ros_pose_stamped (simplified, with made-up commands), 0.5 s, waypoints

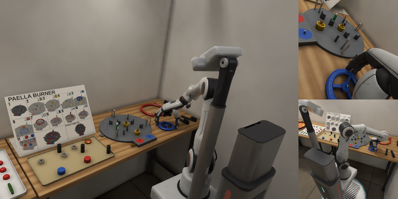R 502 -165 21, 0 0 -100, 77 64 0, 106, tips 21 3 176, 34 131 178, 8 130 178, -14 58 84, -30 58 76. Base. Camera -480 796 760, 72 -57 -39, -58 -81 12
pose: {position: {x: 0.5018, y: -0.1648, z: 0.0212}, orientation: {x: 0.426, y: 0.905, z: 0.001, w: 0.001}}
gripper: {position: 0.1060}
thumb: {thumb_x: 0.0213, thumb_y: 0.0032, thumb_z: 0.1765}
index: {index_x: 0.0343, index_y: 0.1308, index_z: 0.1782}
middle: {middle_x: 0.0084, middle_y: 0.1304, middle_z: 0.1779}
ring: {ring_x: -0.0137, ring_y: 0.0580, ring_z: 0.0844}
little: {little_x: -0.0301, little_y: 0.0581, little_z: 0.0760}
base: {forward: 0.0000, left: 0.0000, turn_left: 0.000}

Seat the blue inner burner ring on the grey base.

pose: {position: {x: 0.5025, y: -0.1647, z: 0.0558}, orientation: {x: 0.426, y: 0.905, z: 0.001, w: 0.001}}
gripper: {position: 0.0913}
thumb: {thumb_x: 0.0229, thumb_y: 0.0318, thumb_z: 0.1762}
index: {index_x: 0.0331, index_y: 0.1165, index_z: 0.1790}
middle: {middle_x: 0.0084, middle_y: 0.1193, middle_z: 0.1770}
ring: {ring_x: -0.0147, ring_y: 0.0592, ring_z: 0.0801}
little: {little_x: -0.0301, little_y: 0.0592, little_z: 0.0728}
